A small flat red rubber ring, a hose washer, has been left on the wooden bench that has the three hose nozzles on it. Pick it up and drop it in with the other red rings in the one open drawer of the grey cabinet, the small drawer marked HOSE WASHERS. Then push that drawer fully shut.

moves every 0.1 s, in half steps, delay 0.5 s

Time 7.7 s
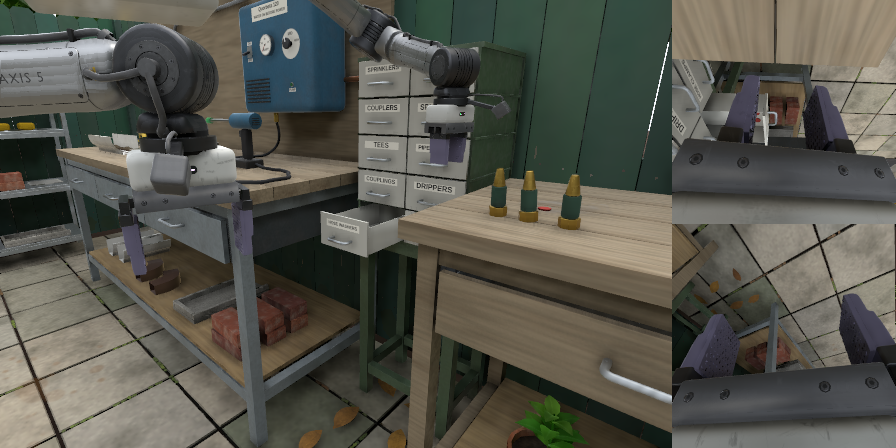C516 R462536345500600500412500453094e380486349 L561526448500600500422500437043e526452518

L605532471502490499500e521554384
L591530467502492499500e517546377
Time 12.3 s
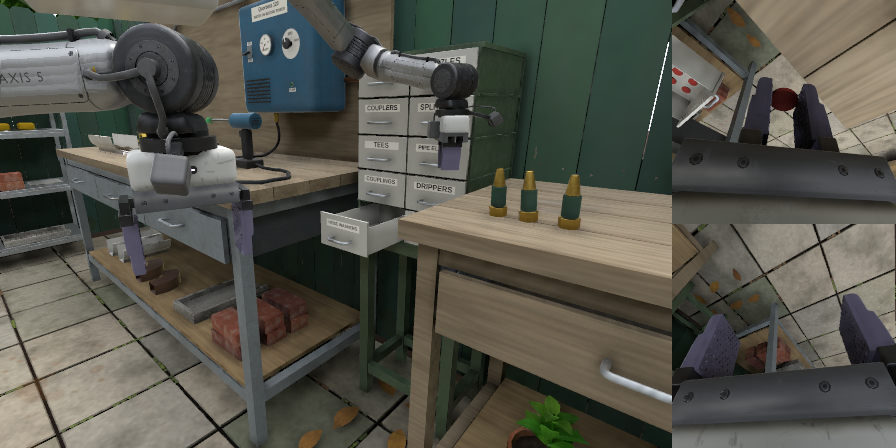C516 R462536345500600500412500453094e380486349 L563530461501600500493500400023e514462523

L435548578500460500500
L434548579499460498500e410504519
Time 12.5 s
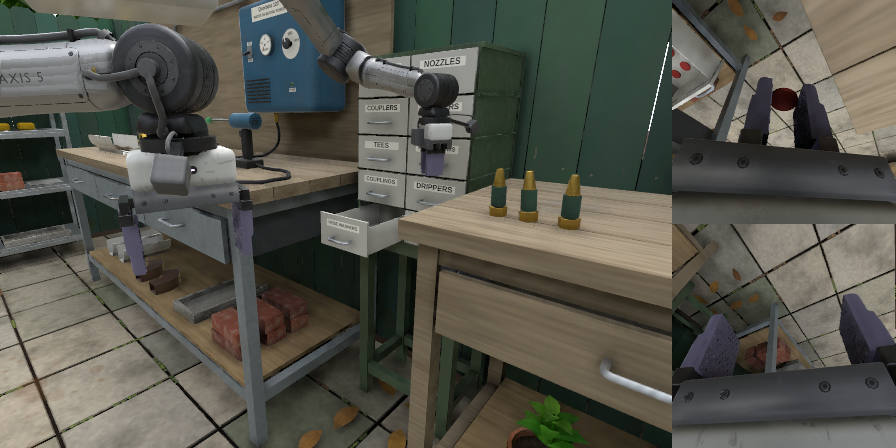C516 R462536345500600500412500453094e380486349 L555536471501600500511500401023e505464528

L432550580500460500500
L435550581500460500500
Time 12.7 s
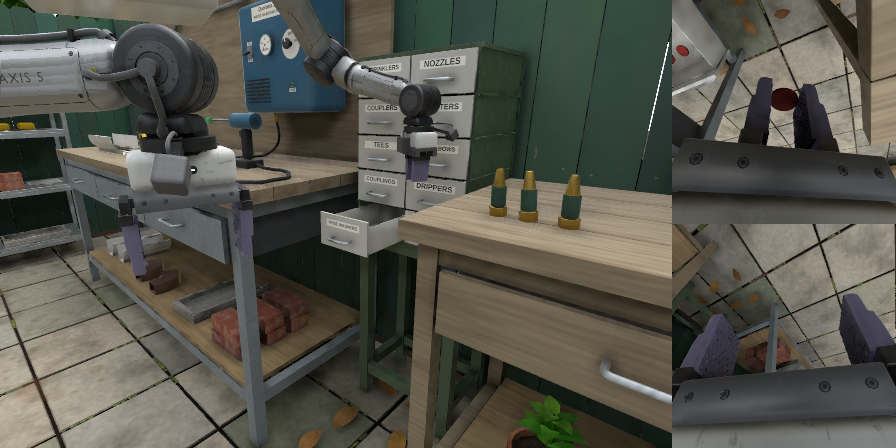C516 R462536345500600500412500453094e380486349 L549540477500600500522500402023e495466532

L440546574500464500500
L447538563500470500500
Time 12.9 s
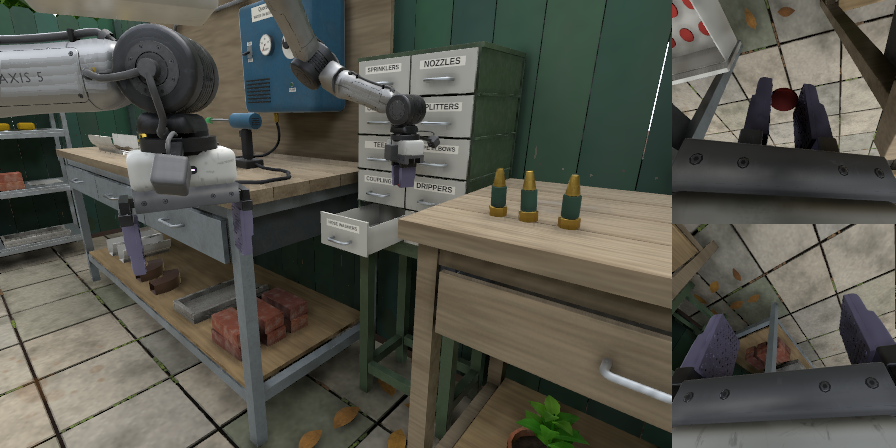C516 R462536345500600500412500453094e380486349 L541546487500600500539500408023e486468535

L466524539500482500500
L486510517500492500500
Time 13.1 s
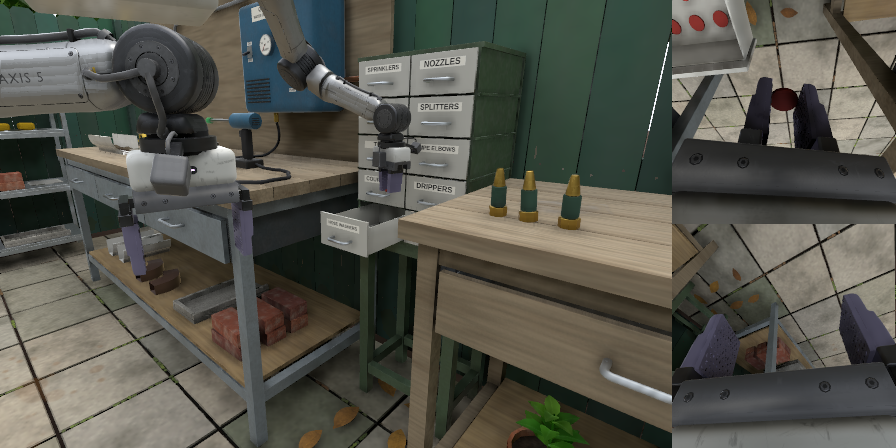C516 R462536345500600500412500453094e380486349 L534551495500600500552500415023e476468537

hold
hold
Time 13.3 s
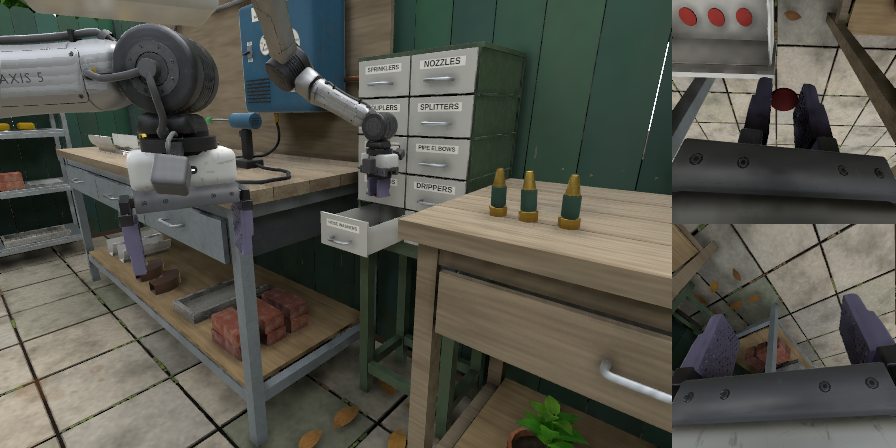C516 R462536345500600500412500453094e380487349 L528556504500600500564500423023e468469537

L497518529
L495540557
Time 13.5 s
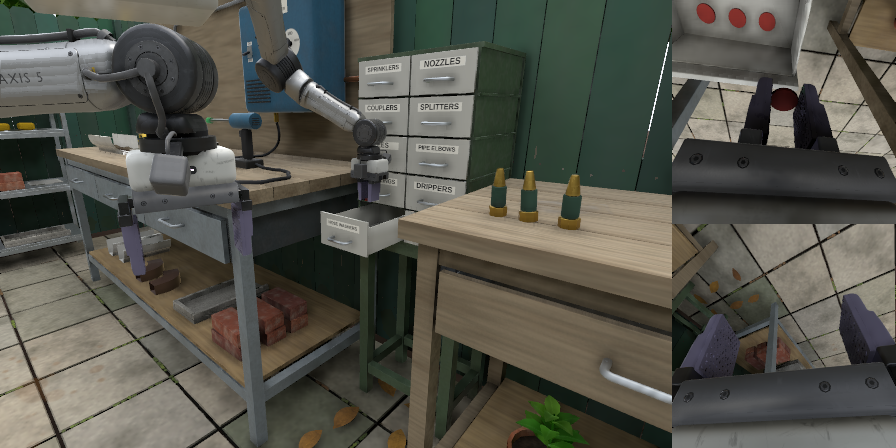C516 R462536345500600500412500453094e380486349 L523560510500600500571500429023e461469537

L493570563
L497590545
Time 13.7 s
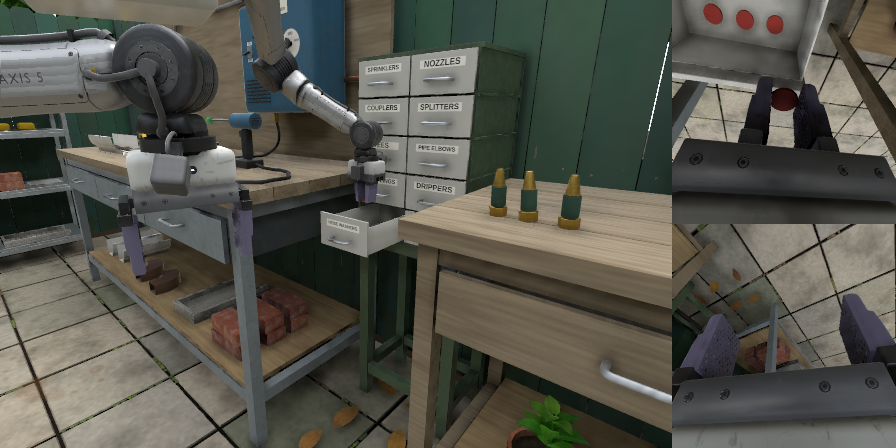C516 R462536345500600500412500453094e380486349 L522560511500600500572500431023e459469537

L498596522502500499500
L499588507
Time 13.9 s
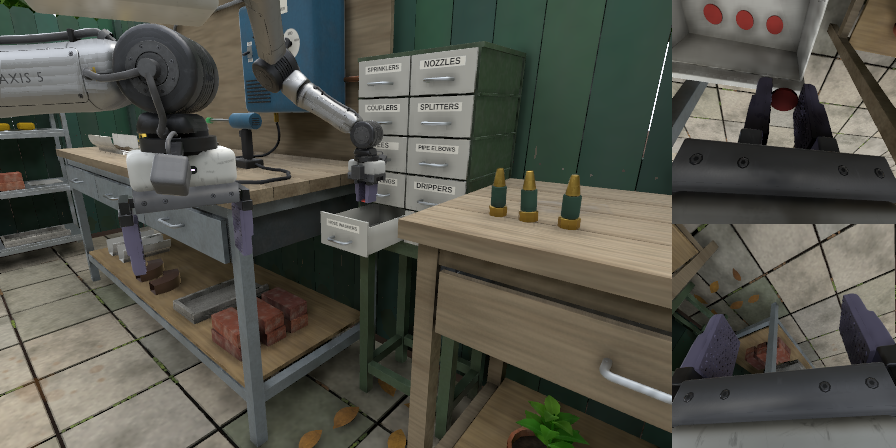C516 R462536345500600500412500453094e380486349 L522560511500600500572500431023e459469537

L498570501
L500552500500500500512
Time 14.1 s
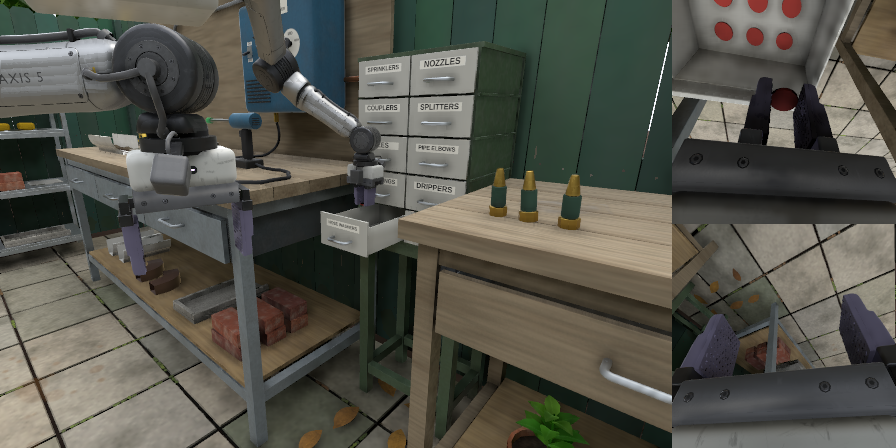C516 R462536345500600500412500453094e380486349 L521566518500600500572500431023e459469537

L500528500
hold
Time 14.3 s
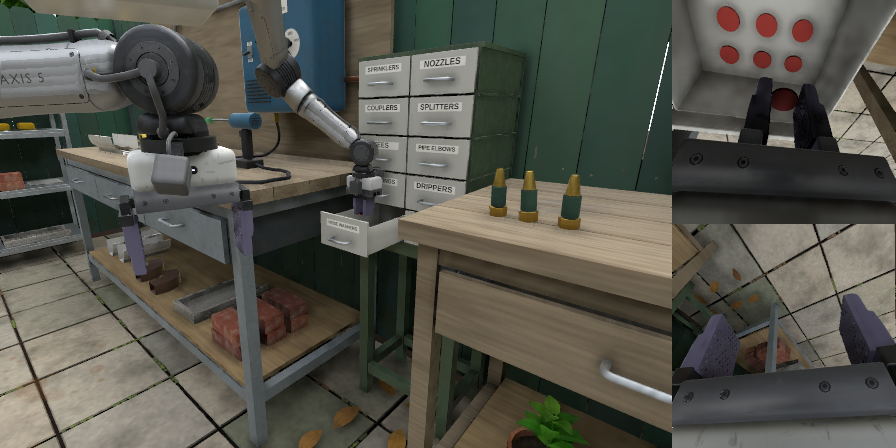C516 R462536345500600500412500453094e380487349 L521576522500600499572500431023e461473534

hold
L500500500
